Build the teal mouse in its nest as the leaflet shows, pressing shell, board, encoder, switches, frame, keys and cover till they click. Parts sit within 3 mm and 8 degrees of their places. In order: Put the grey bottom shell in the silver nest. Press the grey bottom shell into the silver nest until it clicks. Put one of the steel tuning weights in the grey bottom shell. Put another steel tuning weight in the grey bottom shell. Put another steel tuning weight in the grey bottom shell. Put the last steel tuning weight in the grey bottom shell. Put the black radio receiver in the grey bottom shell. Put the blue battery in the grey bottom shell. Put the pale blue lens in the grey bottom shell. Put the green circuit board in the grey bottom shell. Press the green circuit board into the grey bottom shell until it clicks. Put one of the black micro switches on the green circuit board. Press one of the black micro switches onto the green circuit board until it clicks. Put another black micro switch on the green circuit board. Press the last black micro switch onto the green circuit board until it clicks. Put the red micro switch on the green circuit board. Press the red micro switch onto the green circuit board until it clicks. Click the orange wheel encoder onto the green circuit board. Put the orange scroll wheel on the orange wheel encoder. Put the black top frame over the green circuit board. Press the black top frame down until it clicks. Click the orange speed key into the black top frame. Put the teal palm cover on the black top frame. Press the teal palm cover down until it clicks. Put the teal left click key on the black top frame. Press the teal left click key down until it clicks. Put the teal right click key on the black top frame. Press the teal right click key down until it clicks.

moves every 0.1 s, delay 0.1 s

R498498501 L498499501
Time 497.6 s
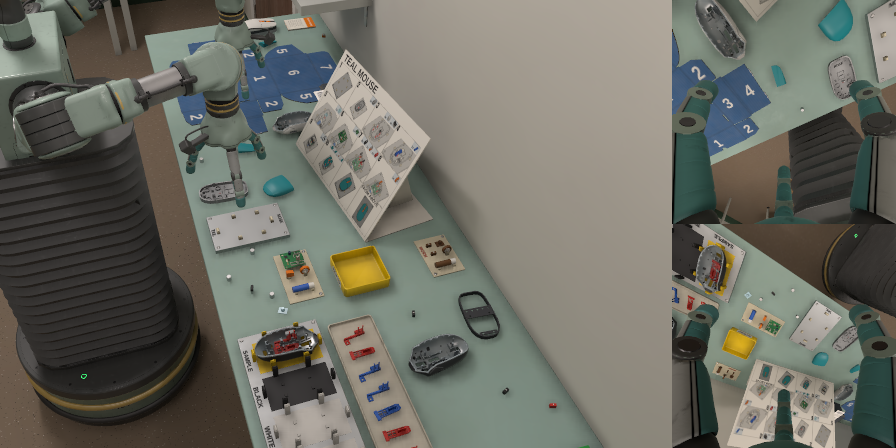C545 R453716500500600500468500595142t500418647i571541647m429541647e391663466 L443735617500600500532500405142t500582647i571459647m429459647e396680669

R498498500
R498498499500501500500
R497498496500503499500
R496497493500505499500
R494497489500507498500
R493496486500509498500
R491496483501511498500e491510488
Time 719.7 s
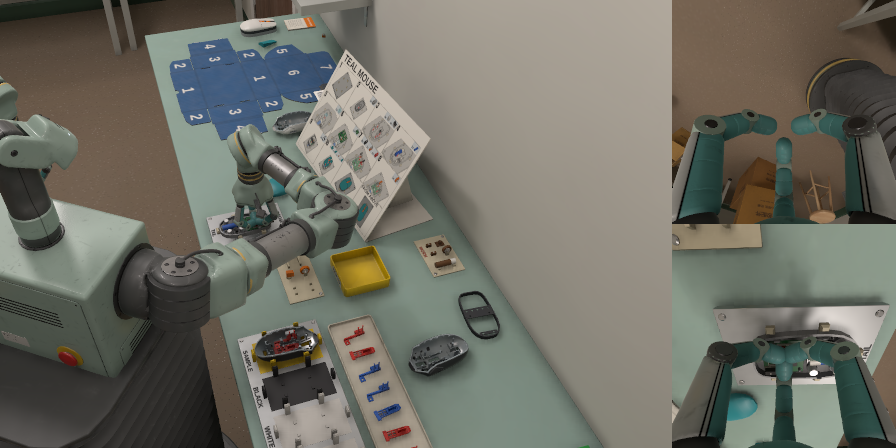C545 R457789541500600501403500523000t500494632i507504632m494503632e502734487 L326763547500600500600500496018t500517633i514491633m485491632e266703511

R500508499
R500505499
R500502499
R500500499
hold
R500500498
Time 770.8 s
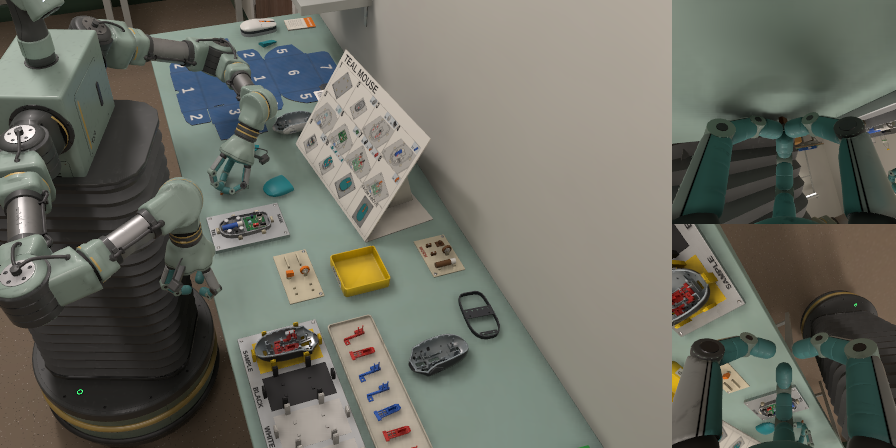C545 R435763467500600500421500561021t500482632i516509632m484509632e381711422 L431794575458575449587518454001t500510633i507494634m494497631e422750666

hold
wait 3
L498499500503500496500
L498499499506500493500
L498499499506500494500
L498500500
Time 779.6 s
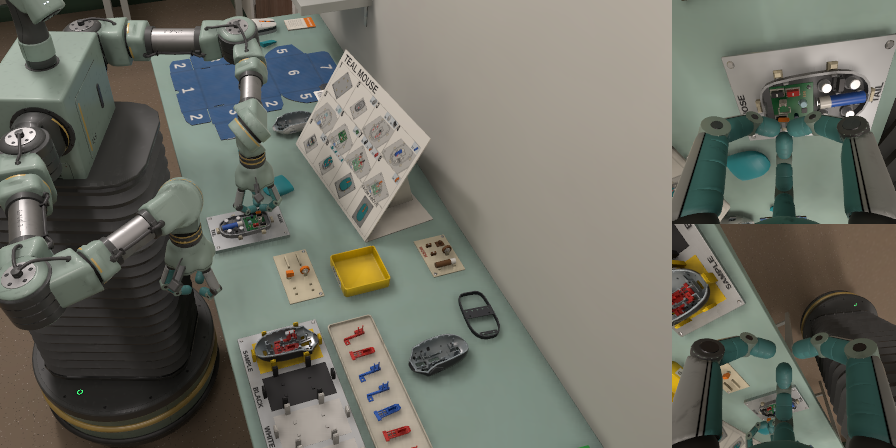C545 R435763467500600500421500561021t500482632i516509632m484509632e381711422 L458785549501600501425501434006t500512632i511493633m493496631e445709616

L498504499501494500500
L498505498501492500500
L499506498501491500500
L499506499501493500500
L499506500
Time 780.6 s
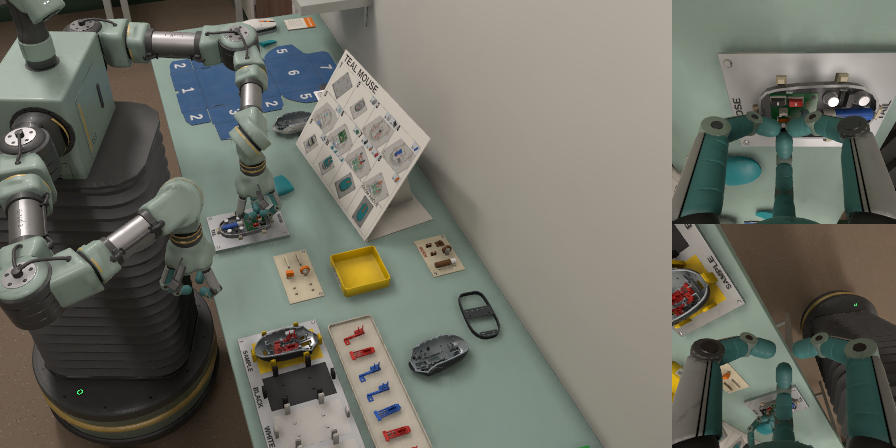C545 R435763467500600500421500561021t500482632i516509632m484509632e382711422 L457789548500600502433502426006t500512632i511493633m493496631e446712614

hold
hold
hold
L499501501
L499502500
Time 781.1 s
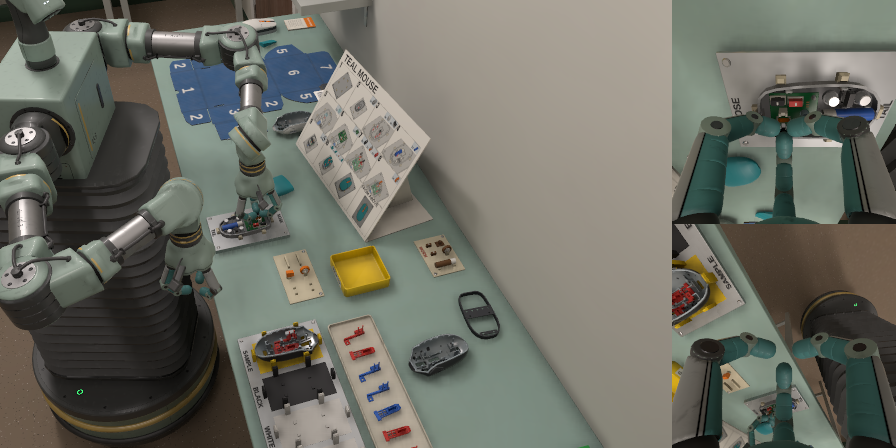C545 R435763467500600500421500561021t500482632i516509632m484509632e382711422 L457790548500600502433502426006t500512632i511493633m493496631e446713615

L499503500
L499504500
L499505501
L499506501
L499507501
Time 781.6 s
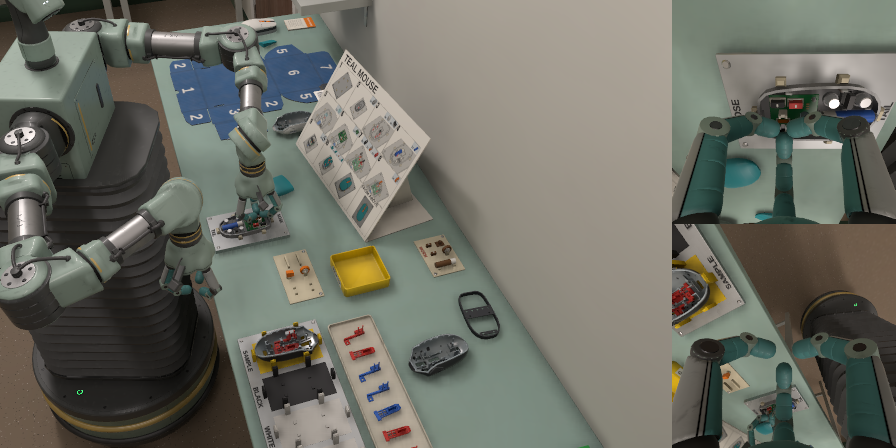C545 R435763467501600500421500561021t500482632i516509632m484509632e382711422 L457790548501600502433502426006t500512631i511492632m493496631e446713614

L499507501
hold
L499507502
hold
hold
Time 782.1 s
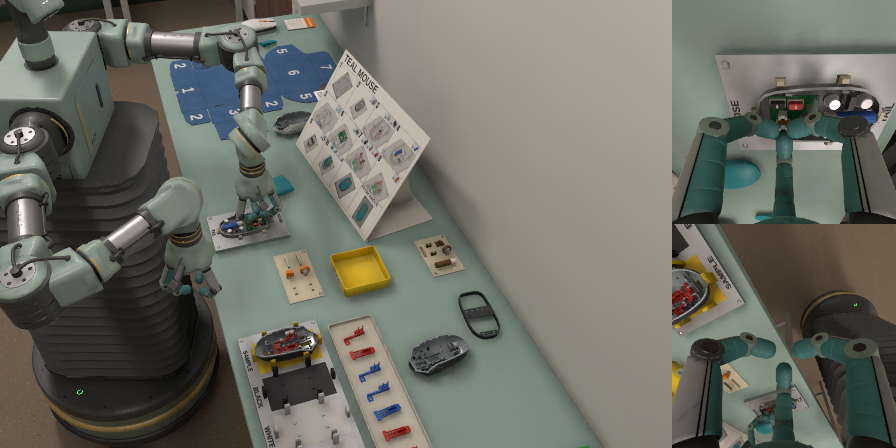C545 R435763467501600500421500561021t500482632i516509632m484509632e382712422 L457790548501600502433502426006t500512631i510492631m493497630e446713614

hold
hold
hold
Lt500498500i498506499m500499499
hold
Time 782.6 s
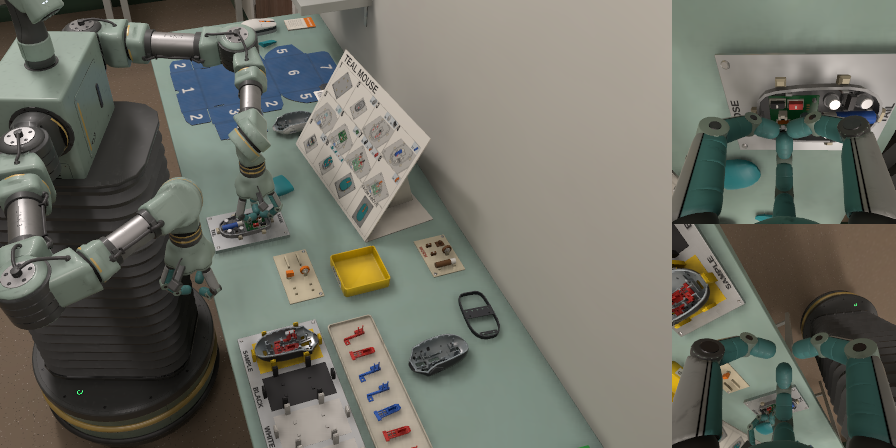C545 R435763467501600500421500561021t500482632i516509632m484509632e382712422 L457790548501600502433502426006t500512631i510492631m493497630e446714614

hold
hold
hold
hold
hold
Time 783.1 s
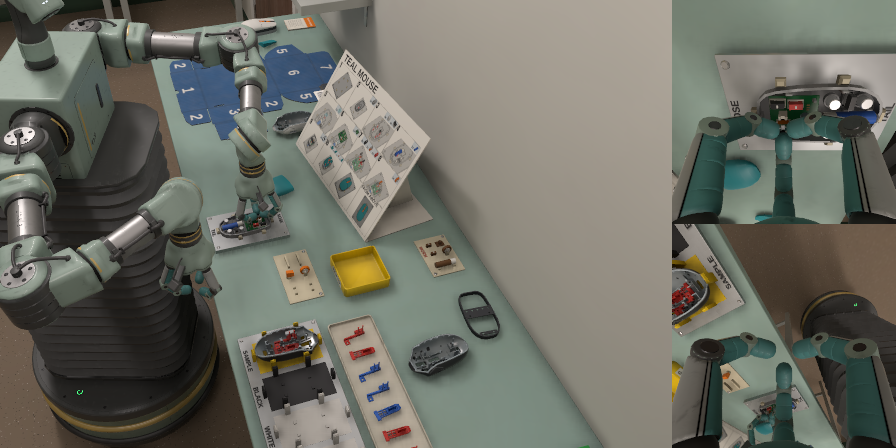C545 R435763467501600500421500561021t500482632i516509632m484509632e382712422 L457791548501600502433502426006t500512631i510492631m493496629e446714614

hold
hold
hold
hold
hold
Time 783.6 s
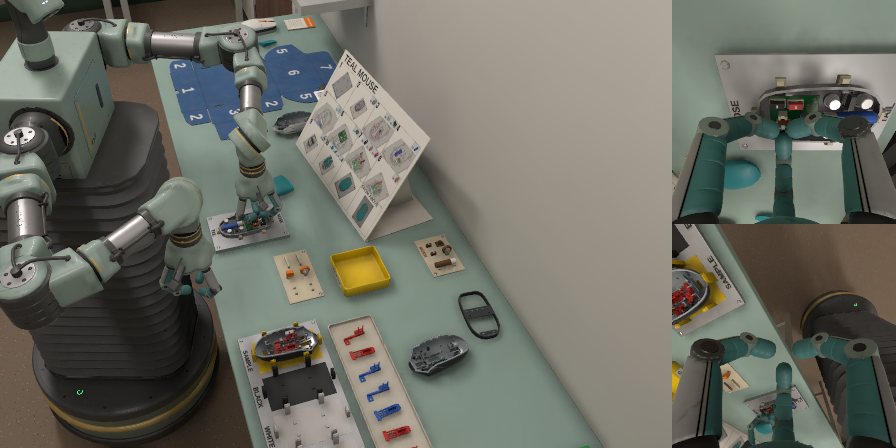C545 R435763467501600500421500561021t500482632i516509632m484509632e382712422 L457791548501600502433502426006t500512631i510492631m493496629e446714614

hold
L499499501500500500500
hold
hold
hold
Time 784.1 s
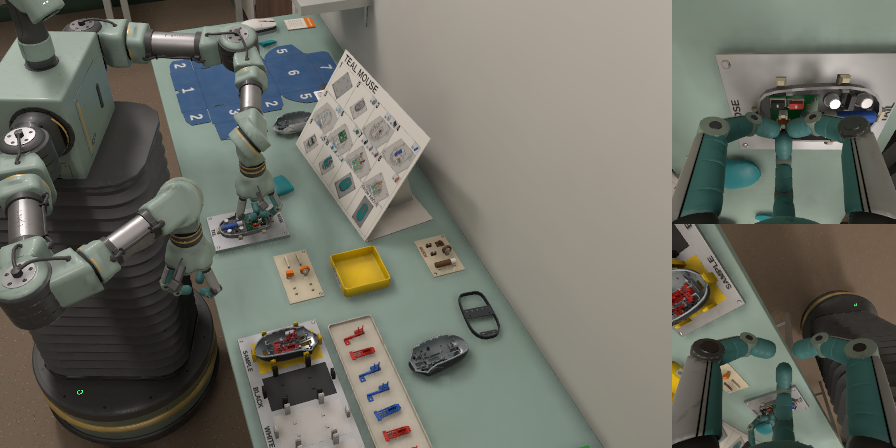C545 R435763467500600500421500561021t500482632i516509632m484509632e382712422 L457790548501600502433502426006t500512632i510492632m493496629e446713614

L499499501
hold
L499499501
hold
hold
L499499501
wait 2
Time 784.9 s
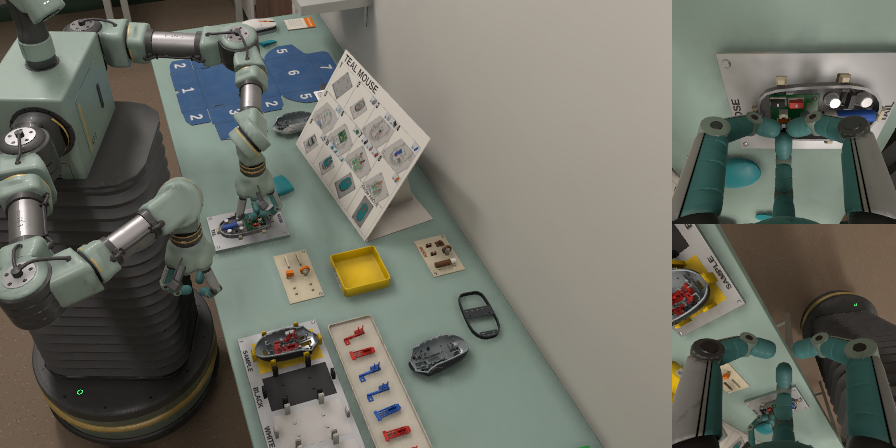C545 R435763467500600500421500561021t500482632i516509632m484509632e382711422 L457790548501600502433502426006t500512632i510493632m493496629e446713615

hold
Ri499499500m501499500 Lt500498499i499503499m500500501
Rt500503498i496497497m505497497 Lt500499500i500501500m500500501
Rt500501499i499499499m501499499 Lt500501500i501499500m499499500
Rt500504498i495497497m505497497 Lt500503500i502499500m498499499
Rt500499501i501501502m499501502
Li502499500m498499500
R500498502500501500500
R504498505500503500500
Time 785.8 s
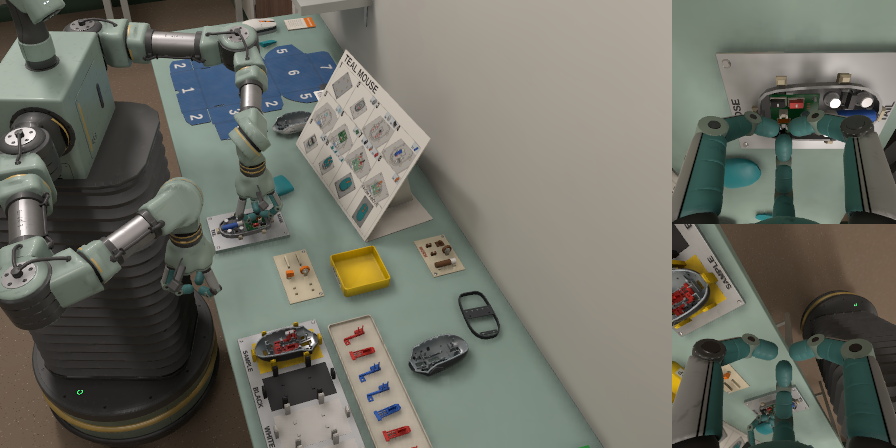C545 R435763467500600500421500561017t500483632i514508632m486508632e382711422 L457790548501600502433502426011t500515632i512492632m491495629e446713615

R510498509500506500500 L498496501
R521499517500511500500 L498485502m499499500
R532499525500518500500 L498472507500499500500m497499502
R543499534500525500500 L496458518500497500500i501501500
R552498540500530500500 L493451532500494500500m497499502
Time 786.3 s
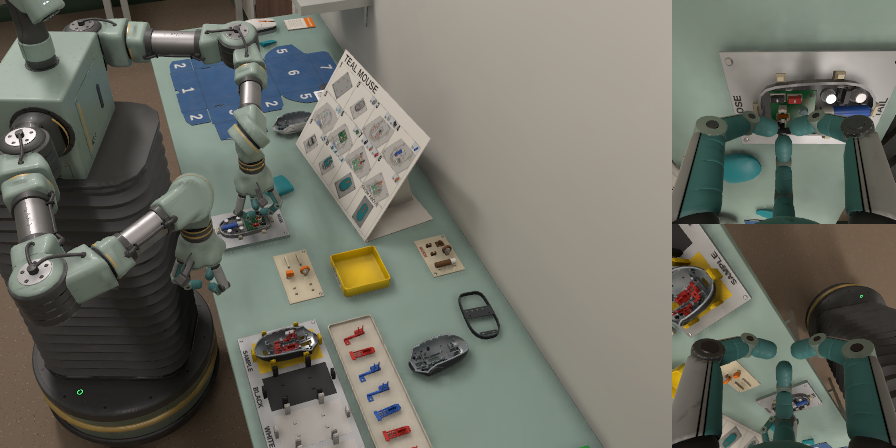C545 R443763472500600500430500572018t500483632i514508633m486508633e393712427 L457785549501600502433502426013t500515632i513491632m489494630e445708617

R557498545500533500500 L490447549500491500500m498499502
R560498547499534500500 L487449563500489500500
R561499548500534500500 L484456574500487501500
R561501547500534499500 L483465580500486501500
R560507546500534499500 L482477583500486501500
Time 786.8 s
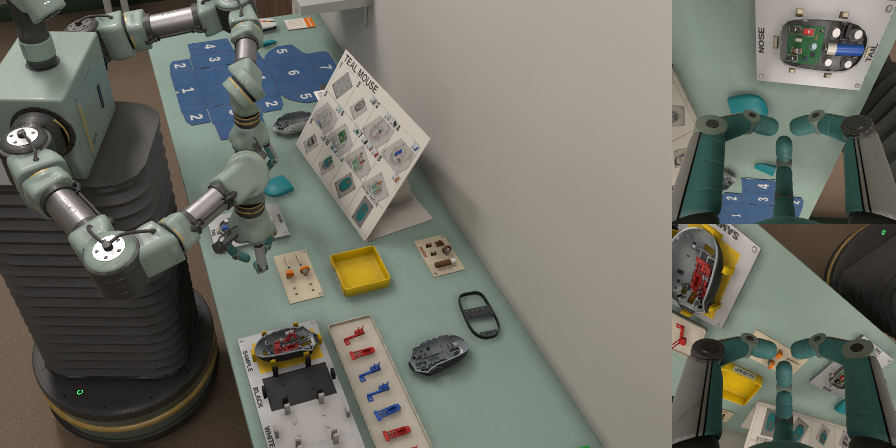C545 R468763490499600500470500595018t500483632i514508633m486508633e419713445 L453766571501600502444502417014t500515632i513492632m487493633e440695642

R556515543500533499500 L482487583499486500500
R549525538500529499500 L482494584499486500500
R540531531500523499500 L482498584500485501500
R528533522500516499500 L482498584500485501500
R517531513500510499500 L482499583500485501500
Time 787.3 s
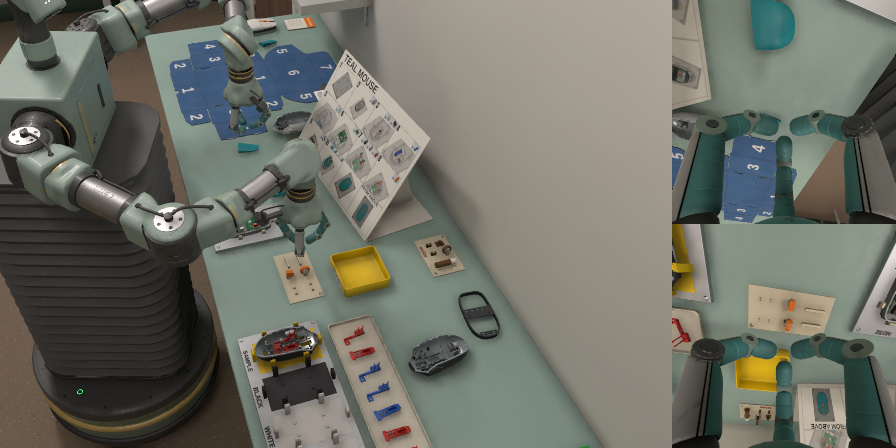C545 R489772506499600500511500599018t500483632i514508633m486508633e433720465 L447761606500600500462500407014t500515632i513492632m487493633e423694675

R508524506 L482499582500486500500
R503515502500502499500 L482499581500486500500
R500507500 L482499579500486500500
L484499574500487500500
L486500563500489500500
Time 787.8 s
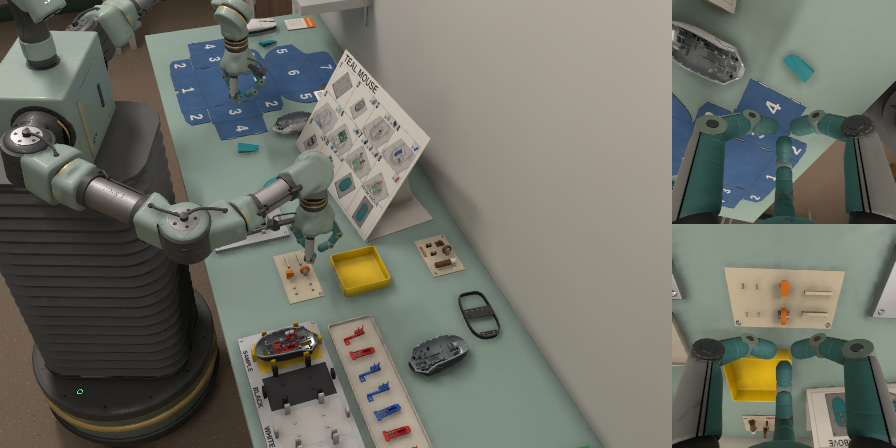C545 R492780508500600500518500598018t500483632i514508633m486508633e434725468 L441761639500600499482499402014t500515632i513492632m487493633e395699698

L489500548501491500500
L493500530
L496501516501497500500
L498503506
L499505502
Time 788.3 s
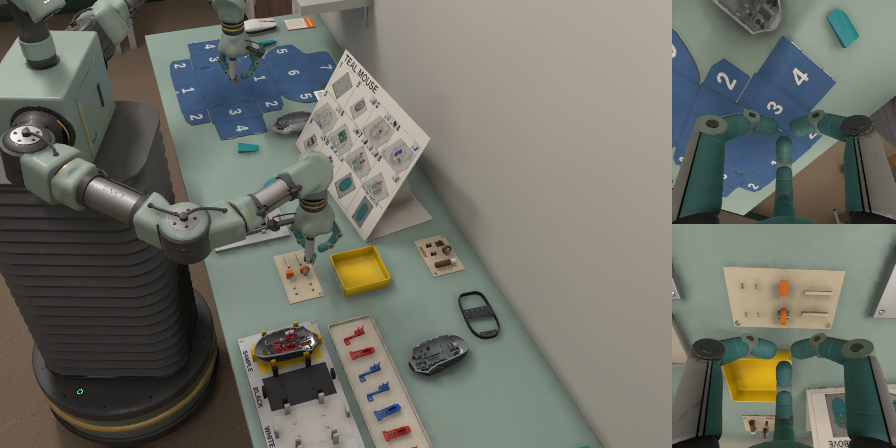C545 R493780508500600500517500598018t500483632i514508633m486508633e434725468 L437762656500600499491499400014t500515632i513492632m487493633e384703703

L499504500
hold
hold
hold
hold
hold
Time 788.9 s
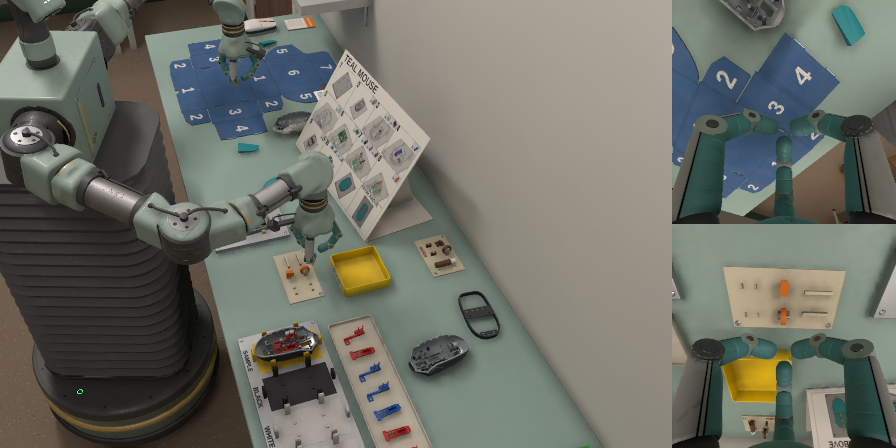C545 R493780508500600500517500598018t500483632i514508633m486508633e434725468 L437764656500600499492499400014t500515632i513492632m487493633e384703703

hold
L499498498
hold
hold
L499498498
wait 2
R496500498500501500500
R494502497500502500500
R491507496500503500500
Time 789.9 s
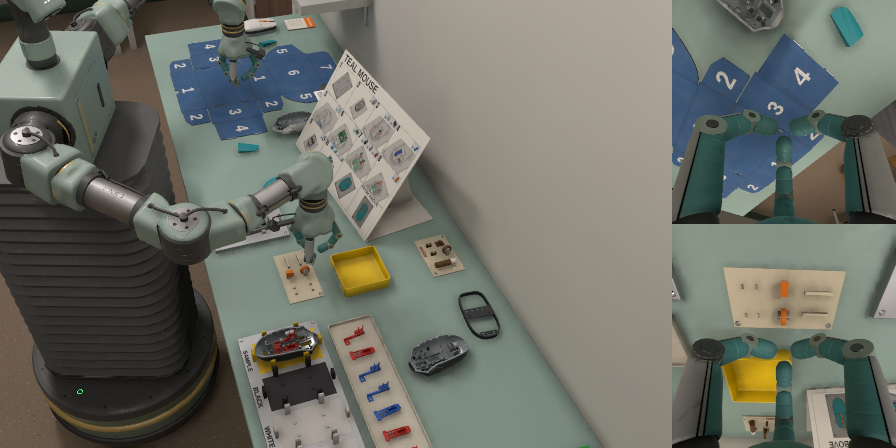C545 R492780508500600500518500598018t500483632i514508633m486508633e434725468 L437763656500600499492499400014t500515632i513492632m487493633e385703703

R489511495500504500500
R490516496
R493519497
R496520498
R498518499
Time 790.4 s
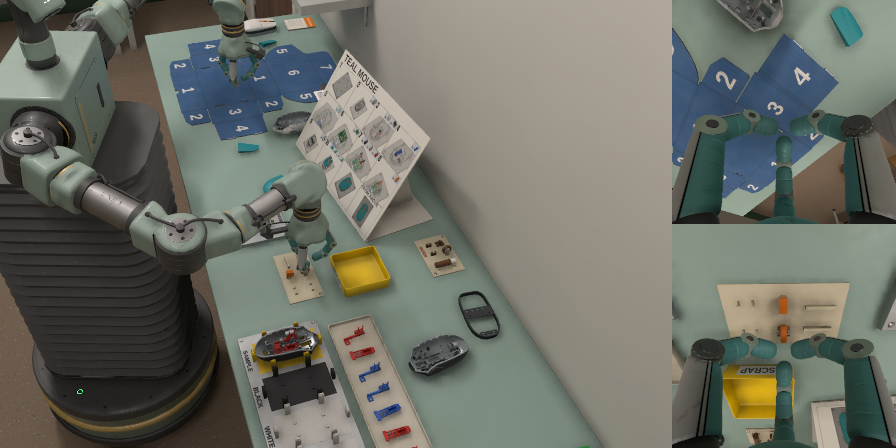C545 R489787507500600500522500598018t500483632i514508633m486508633e432729465 L437763656500600499492499400014t500515632i513492632m487493633e385703703

R499513499
R499508500
R499504499
hold
hold
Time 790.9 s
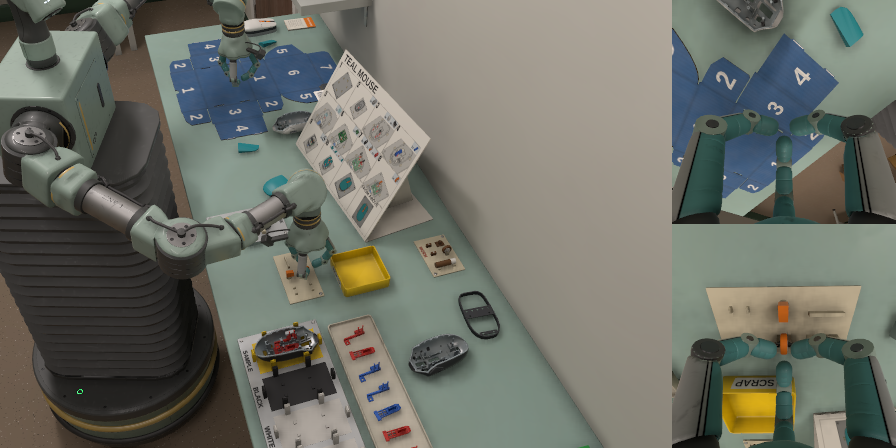C545 R489791507500600500522500598018t500483632i514508633m486508633e431732465 L437763656500600499492499400014t500515632i513492632m487493633e385703703

hold
Rt500504500i496498500m504498500
Rt500505500m504497500
Ri496497500m505497500
Rt500504501i496497500m505497500
Rt500504501i496497500m505497500
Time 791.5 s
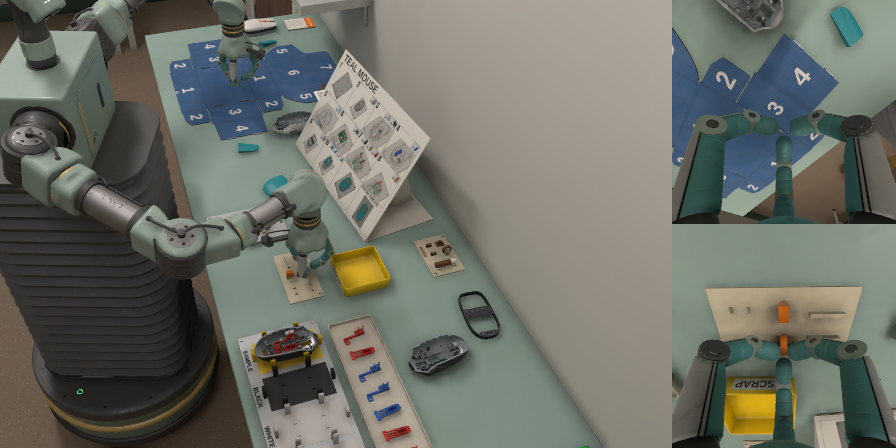C545 R489791507500600500522500598007t500488633i510506633m491505633e431732465 L437763656500600499492499400014t500515632i513492632m487493633e385703703

Rt500499500i500500499m505497500
Rt500501499i498498498m501499499
Rt500503497i496497496m503499497
R499499500t500503498m502499497
R499495500i496497498
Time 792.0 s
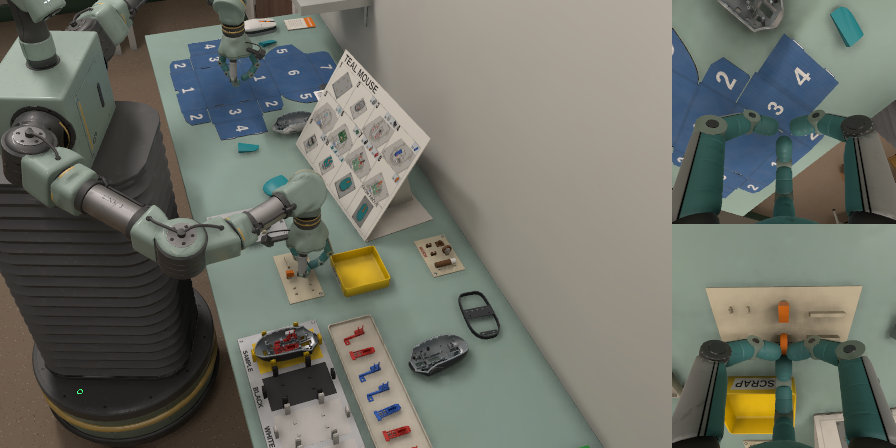C545 R489791507500600500522500598005t500488633i510506633m494504632e431732465 L438763656500600499492499400014t500515632i513492632m487493633e385703703

R499491500m501500499
R498483500500499500500
R497476501500496500500
R495474504500488500500
R491476508500478500500
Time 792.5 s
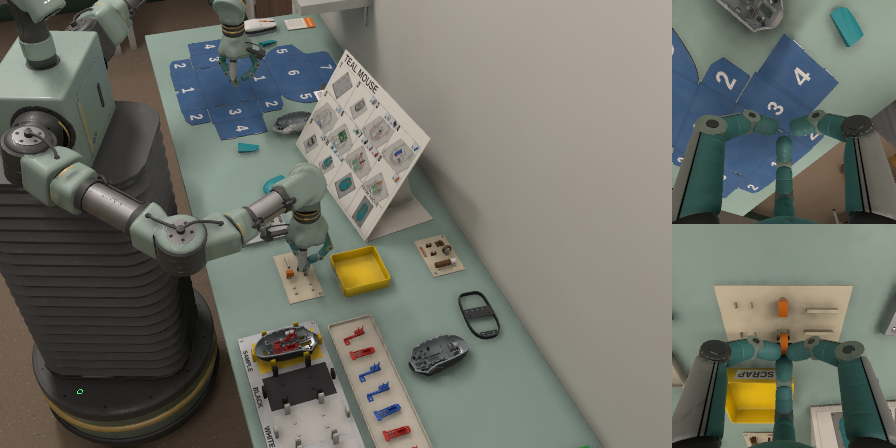C545 R489786507500600500519500598004t500488633i509506633m494503632e432729465 L437763656500600499491499400014t500515632i513492632m487493633e385703703

R487484513500465500500
R483490518500454500500
R480496521500446501500i497496497m500500501
R478498524500440501500
R477498525501438501500
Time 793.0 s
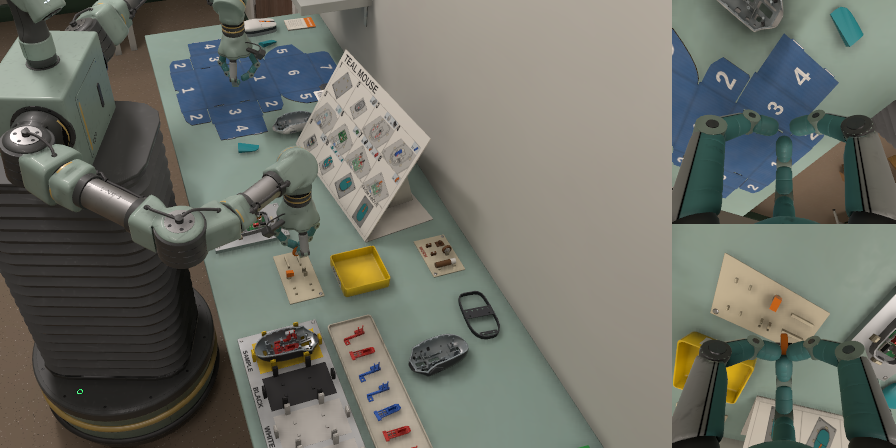C545 R483781514500600500464500593004t500488633i509506633m494504632e432724464 L437763656500600499492499400014t500515632i513492632m487493633e385703703

R477499525501436500500t500504498i497495497m501500500
R476499525501436500500i496495496m501499499
R477499525501436500500
R476499525500436500500
R477498525500436500500
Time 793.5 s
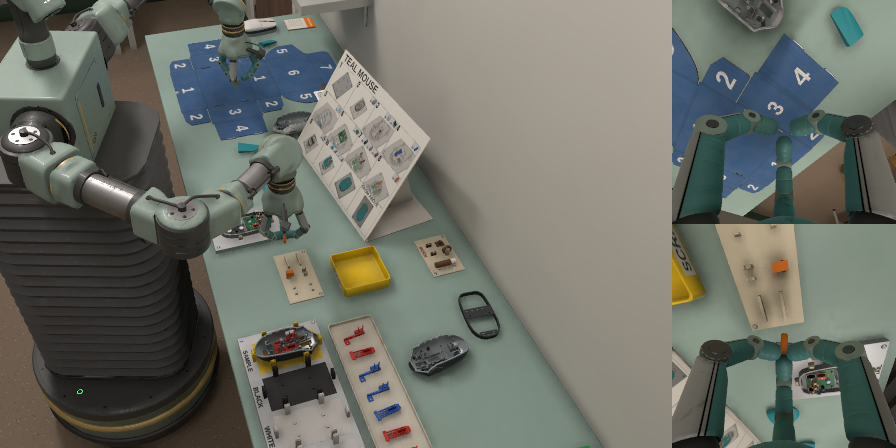C545 R473781526500600500402500521004t500488633i509506633m494504632e434718467 L437763656500600499492499400014t500515632i513492632m487493633e385703703

R477499525500436500500
R477498525501436501500
R476499525501436501500
R477499524501436500500
R477499524501438500500
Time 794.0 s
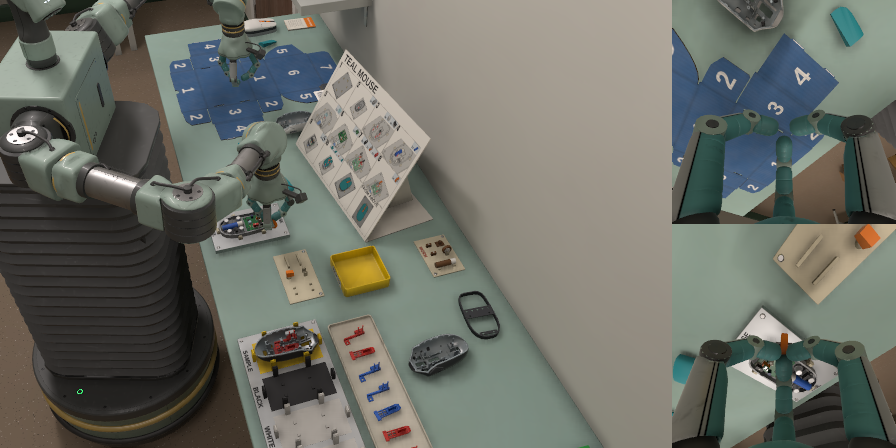C545 R465781535499600500418499443004t500488633i509506633m494504632e436714471 L437763656500600499492499400014t500515632i513492632m487493633e385703703

R479499522500441500500
R481498519500449500500
R485499515500458500500t500504497m500499500
R489499510501472500500
R493500506501483500500i497495497m499500500
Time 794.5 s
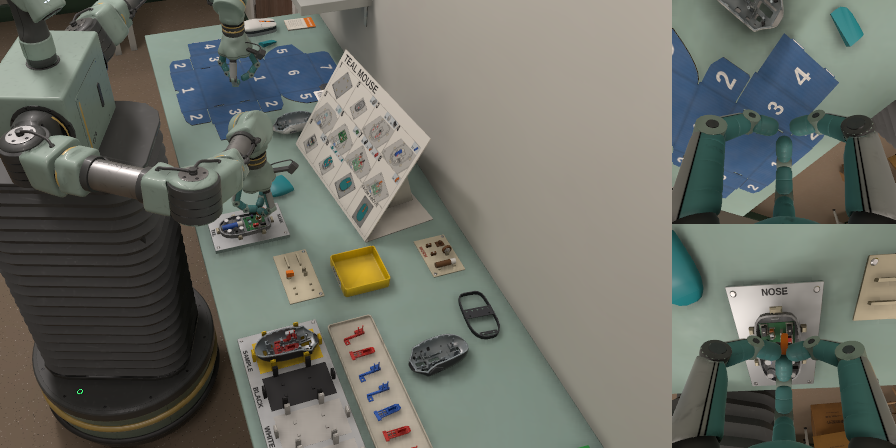C545 R458781544500600500482500402004t500488633i509506633m494503632e439709477 L437763656500600499492499400014t500515632i513492632m487493633e385703703

R496502502500492500500t500503498i497496497
R498504500
R499503500500499500500m502499498
Ri498496498
hold
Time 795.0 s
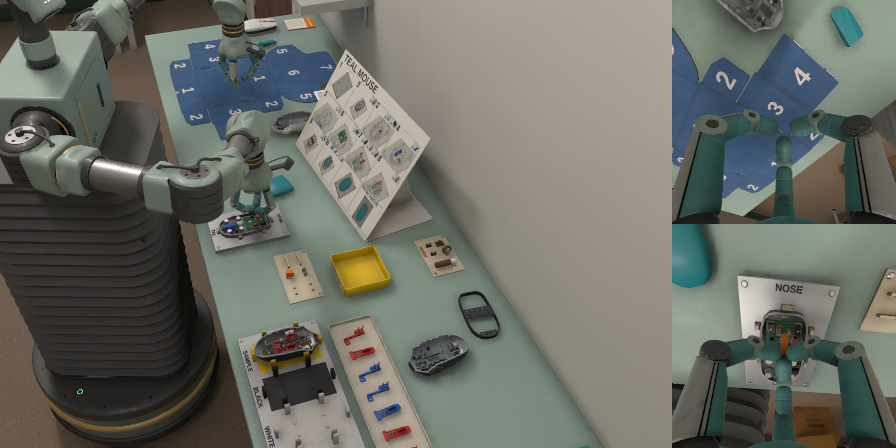C545 R457782545500600500490500401004t500488633i509506633m494503632e439709478 L437763656500600499491499400014t500515632i513492632m487493633e385703703

R499499499m501500500
hold
hold
hold
hold
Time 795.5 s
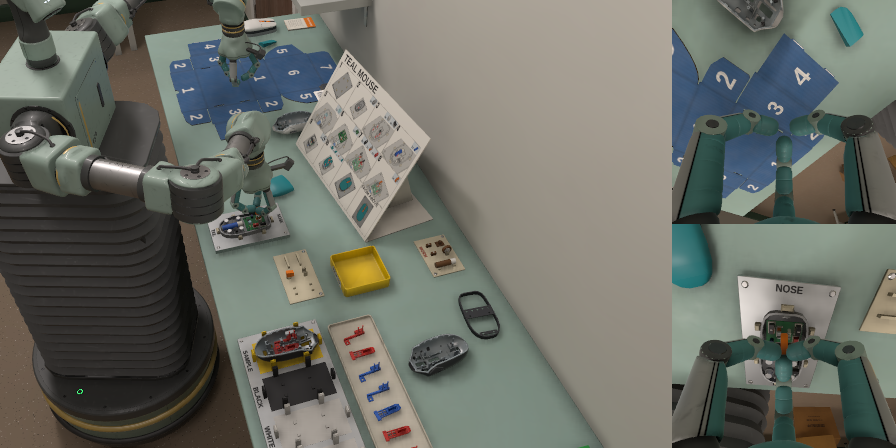C545 R457783545500600500490500401004t500488633i509506633m494503631e439710478 L437763656500600499492499400014t500515632i513492632m487493633e385703703

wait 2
R498500498499501499500e501503503
R497502498496504498500e502503506
R497504499495505498500
R497506499
R499506500498502499500
R499507499
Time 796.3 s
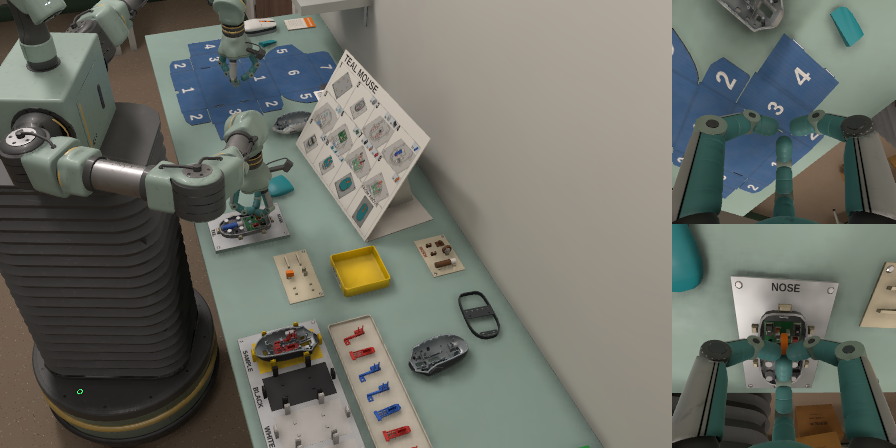C545 R456785545501600495485495401004t500488633i509506633m494503631e440711480 L438764656500600499491499400014t500515632i513492632m487493633e385704703

R499506499
R499505499
R499503499i497496497m499500501
R499502499
R499501499
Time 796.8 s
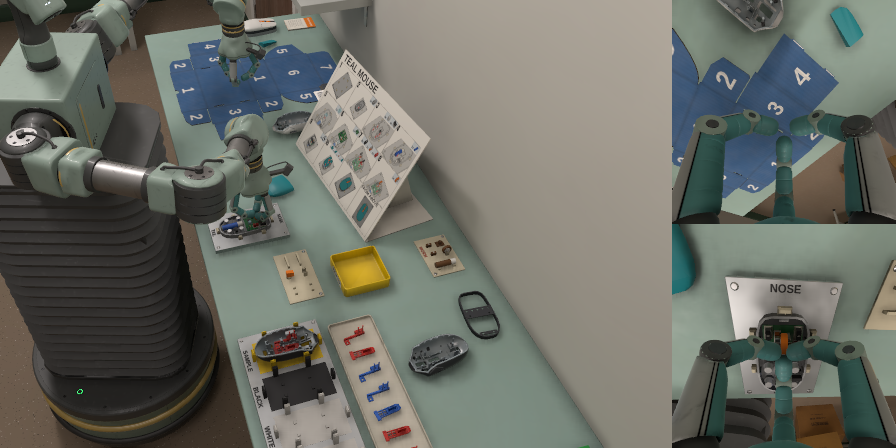C545 R456787545501600495485495401004t500488633i509506633m494503632e440712481 L438763656500600499491499400014t500515632i513492632m487493633e385704703

R499501499
R499501499m502500498
hold
Rm501500499
hold
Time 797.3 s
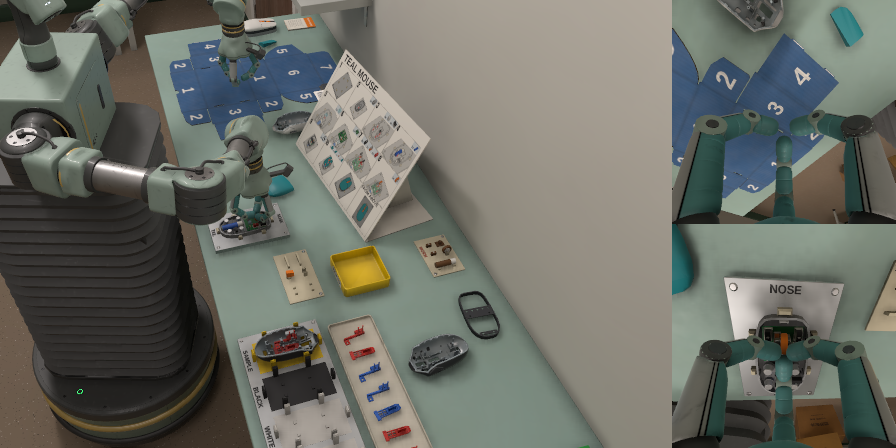C545 R456788545502600495485495401004t500488633i509506633m494503631e440713481 L437763656500600499492499400014t500515632i513492632m487493633e385704703

hold
Rt500502498i498497498
Rt500501500i500499500
Rt500499500i501501500m499501500
Rt500497500i502502500m497502500
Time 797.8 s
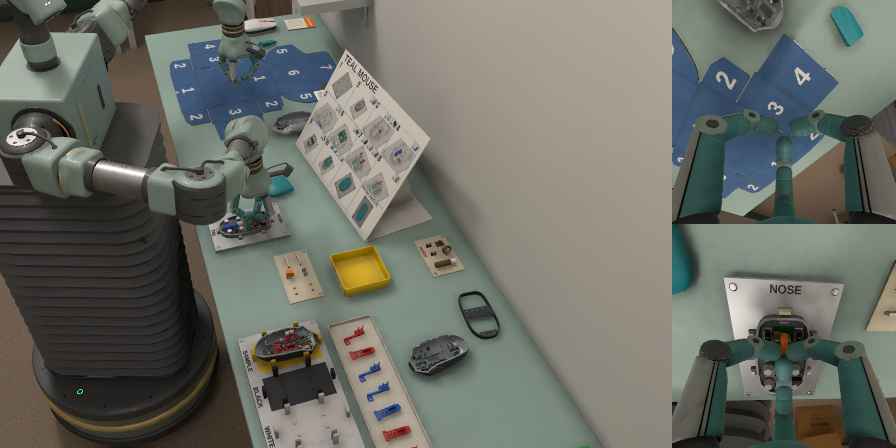C545 R456788545502600495485495401004t500488633i510506633m494503631e440713481 L437763656500600499492499400014t500515632i513492632m487493633e385704703

Rt500496500i504502500m496502500
Rt500496500i504502500m494503500
Rt500498500m495503501
Ri501500499m496502501
R499497499
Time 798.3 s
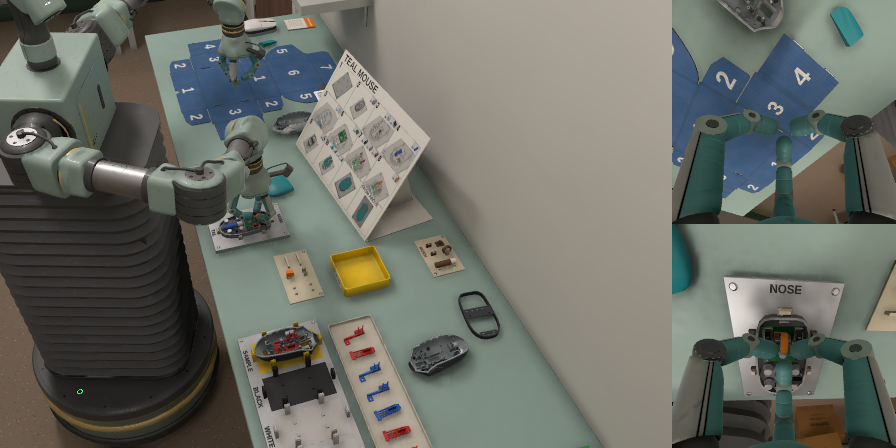C545 R456788545502600495485495401015t500484633i514509633m488507631e440713481 L437763656500600499492499400014t500515632i513492632m487493633e385704703

R499494499m498501501
R499488498500502500500
R499479494500505500500
R500471486500511500500
R500466472500522500500
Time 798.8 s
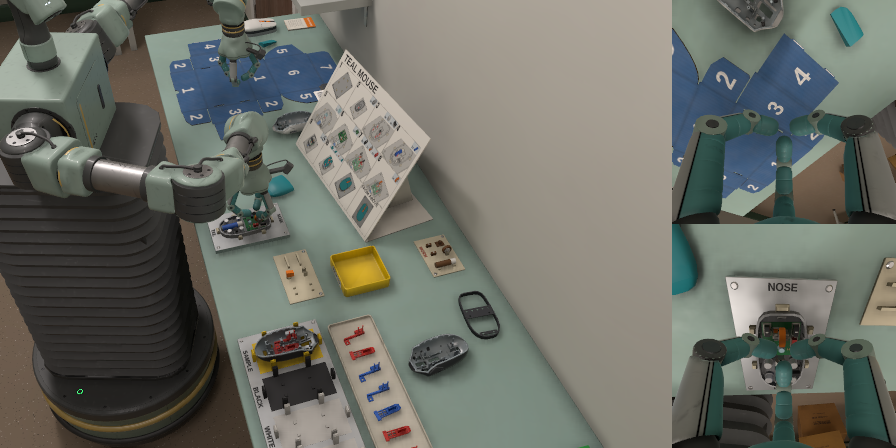C545 R456782543501600495480495402016t500483633i514508632m486508632e439709479 L438764656500600499492499400014t500515632i513492632m487493633e385704703

R500468458501534500500
R501475442501547500500
R501484430502556500500
R501492424502562500500
R501497420501564499500
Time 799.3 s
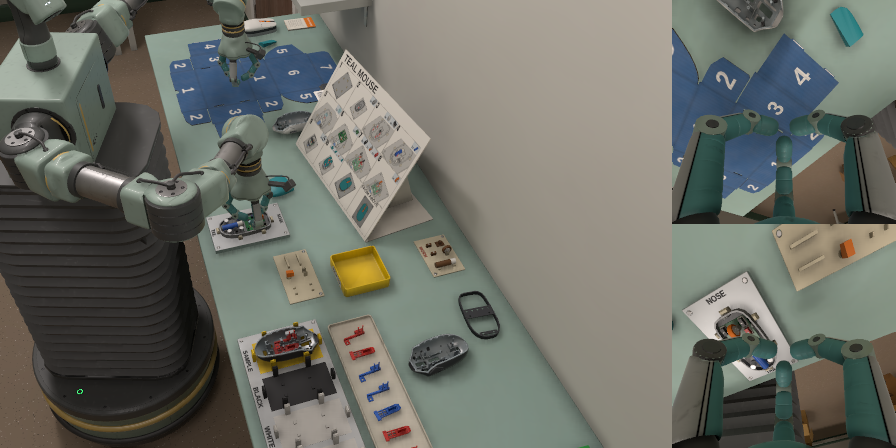C545 R457773521499600497425497434016t500483633i514508632m486508632e429707458 L437763656500600499491499400014t500515632i513492632m487493633e385704703

R501498420501566499500
R501499420500566499500
R501499420501566499500
R501499420500566499500
R501499420500566499500
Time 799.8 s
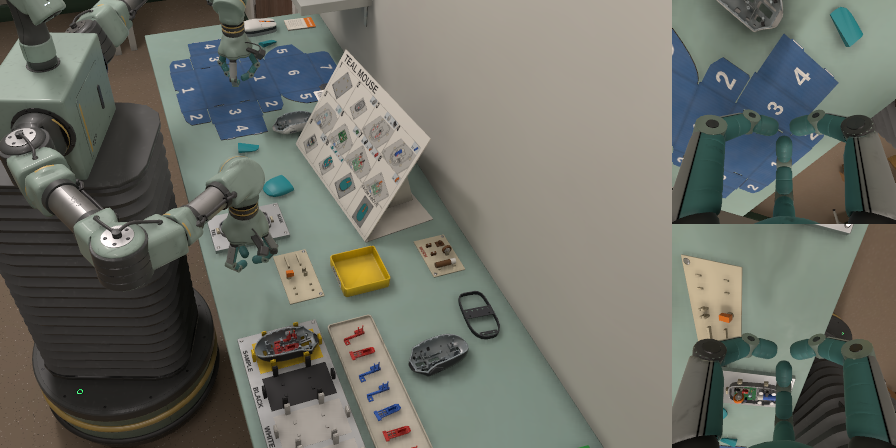C545 R458773491498600500401498511016t500483633i514508632m486508632e414711440 L437763656500600499492499400014t500515632i513492632m487493633e385704703

R500499424500563499500
R500499432499556499500
R500499444499546499500
R500499460499533499500
R500499475499521499500
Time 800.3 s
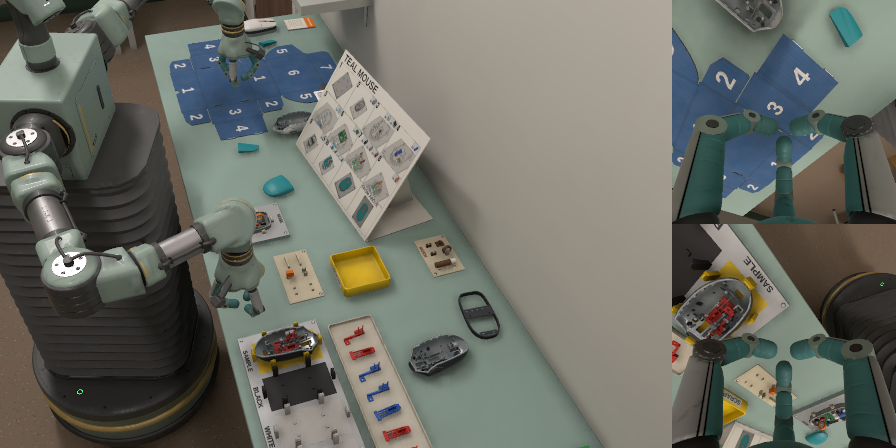C545 R458773462500600501443499582016t500483633i514508632m486508632e396714428 L437763656500600500492500400014t500515632i513492632m487493633e385704703

R500499487499511500500
hold
hold
hold
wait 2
R499498501
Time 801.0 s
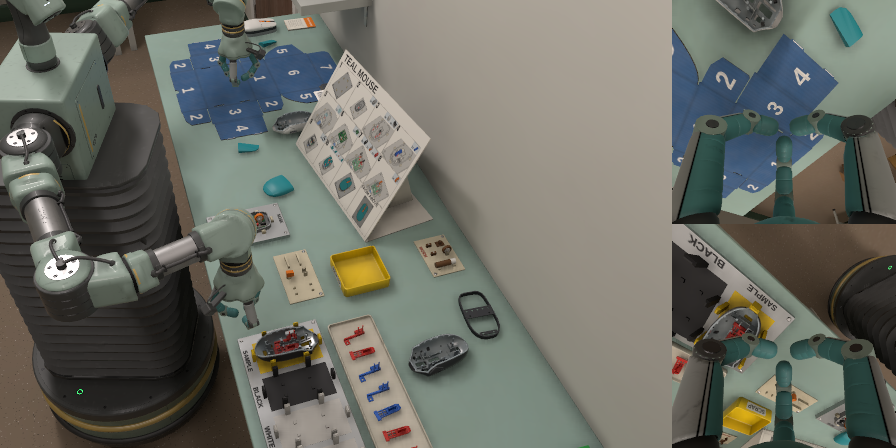C545 R458773458500600500451500587016t500483633i514508632m486508632e395714427 L437763656500600500491500400014t500515632i513492632m487493633e385704703

hold
R499498502
hold
hold
R499499500
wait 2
B499498503
B498492510
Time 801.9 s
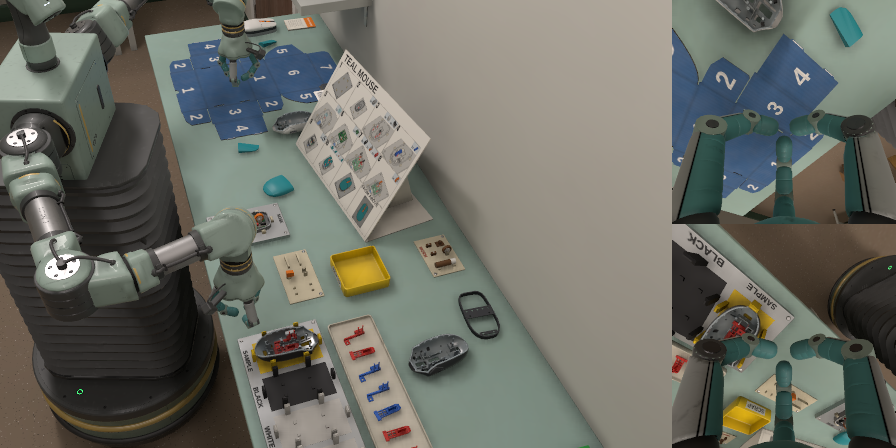C545 R458773459500600500451500587016t500483633i514508632m486508632e395714427 L437763656500600500492500400014t500515632i513492632m487493633e385704703

B496485518
B494478526
B491472534
B490466542
B489460549
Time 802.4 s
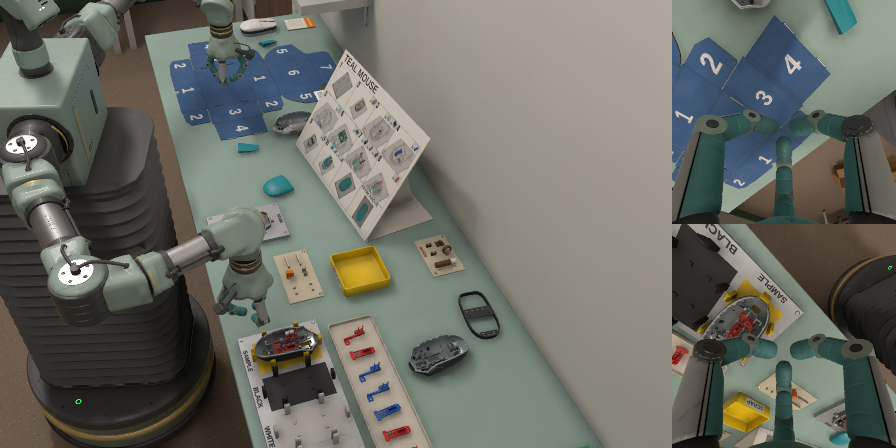C545 R464773459500600500444500583016t500483633i514508632m486508632e405714421 L426763653500600499501499400014t500515632i513492632m487493633e366704694

B488455556
B487450562
B486445567
B485441572
B485438576
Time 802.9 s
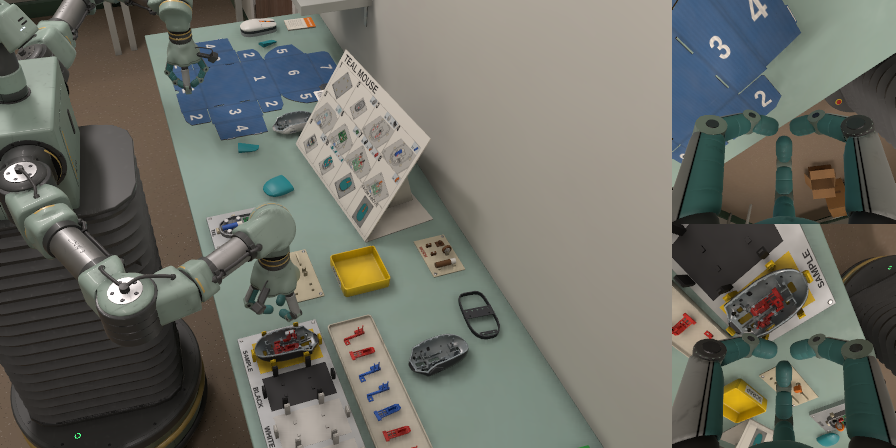C545 R478773462500600500427500568016t500483633i514508632m486508632e431714412 L398764643500600499523499403014t500515632i513492632m487493633e330704668

B484435580
B484433582
B483431584
L500499499 B484431585
B484431585
